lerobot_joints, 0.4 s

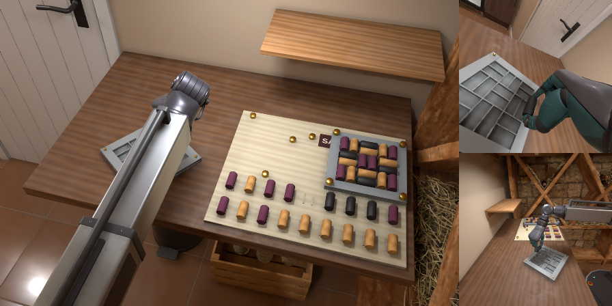R joints 16 94 243 31 -73 -59, 820 -121 929, 0 1 -100, 78 62 0, 21, tips 15 15 122, 15 69 123, 7 33 70, -8 29 65, -17 31 57. Torso joints 584. Base. Camera 42 -300 1725, 66 1 -75, 1 -100 0
{"j1.pos": 16.4, "j2.pos": 93.5, "j3.pos": 243.1, "j4.pos": 31.4, "j5.pos": -72.9, "j6.pos": -58.6, "grip.pos": 22, "thumb_x.pos": 14.8, "thumb_y.pos": 15.2, "thumb_z.pos": 122.1, "index_x.pos": 15.1, "index_y.pos": 69.4, "index_z.pos": 123.0, "middle_x.pos": 6.8, "middle_y.pos": 32.5, "middle_z.pos": 69.7, "ring_x.pos": -8.0, "ring_y.pos": 28.6, "ring_z.pos": 64.7, "little_x.pos": -17.1, "little_y.pos": 31.0, "little_z.pos": 56.7, "t1.pos": 583.9, "forward.pos": 0.0, "left.pos": 0.0, "turn_left.pos": 0.0}

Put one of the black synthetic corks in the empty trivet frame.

{"j1.pos": 16.3, "j2.pos": 93.3, "j3.pos": 244.6, "j4.pos": 31.9, "j5.pos": -72.8, "j6.pos": -59.3, "grip.pos": 5, "thumb_x.pos": 15.8, "thumb_y.pos": 28.9, "thumb_z.pos": 120.0, "index_x.pos": 16.5, "index_y.pos": 57.3, "index_z.pos": 121.1, "middle_x.pos": 6.8, "middle_y.pos": 32.6, "middle_z.pos": 69.6, "ring_x.pos": -8.1, "ring_y.pos": 28.6, "ring_z.pos": 63.2, "little_x.pos": -16.7, "little_y.pos": 31.1, "little_z.pos": 57.4, "t1.pos": 584.0, "forward.pos": 0.0, "left.pos": 0.0, "turn_left.pos": 0.0}
